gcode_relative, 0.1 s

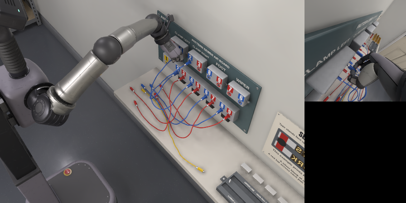R 628 -152 263, 29 18 -94, 4 -98 -17, 1, tips 15 29 91, 15 47 92, 6 38 52, -9 36 46. Base. Camera -62 -953 1269, 36 52 -77, 80 -60 -4

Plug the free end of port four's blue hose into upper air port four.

G91 G1 X0.0 Y0.0 Z0.0 A-2.9 B-0.2 C0.0 S0.0
M100 (thumb) 0.3 2.1 -1.6
M100 (index) 0.5 -2.0 -2.0
